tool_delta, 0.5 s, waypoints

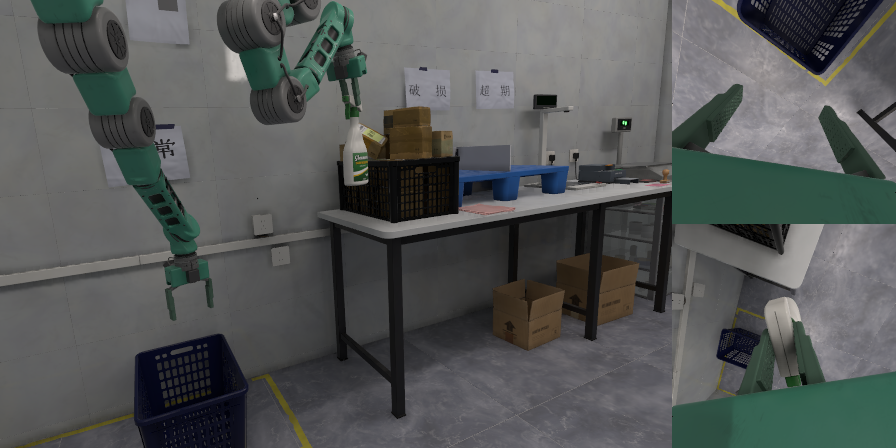R 61 -128 1267, 17 94 29, 87 0 -50, 24. L -450 440 1102, 0 100 0, 71 0 70, 104. Base. Camera 1047, -1 18 98, 100 5 0

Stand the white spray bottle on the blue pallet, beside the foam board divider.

R501500498500500500477 L500501500 B386382542
